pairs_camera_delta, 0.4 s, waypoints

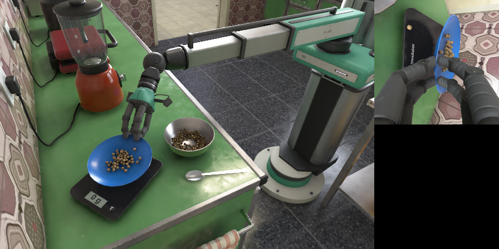R -161 34 751, -22 93 -28, -14 -32 -94, 0, tips 19 -5 146, 18 8 147, -18 6 146, -18 -7 145. Camera 598, 0 -76 -65

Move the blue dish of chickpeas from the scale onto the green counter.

position x=+44 y=-108 z=+104 rotation rx=-4.1 ry=-0.5 rz=+0.6 thumb thumb_x=+0 thumb_y=+23 thumb_z=-14 index index_x=+0 index_y=-35 index_z=-23 middle middle_x=+0 middle_y=-30 middle_z=-20 ring ring_x=+0 ring_y=+28 ring_z=-16
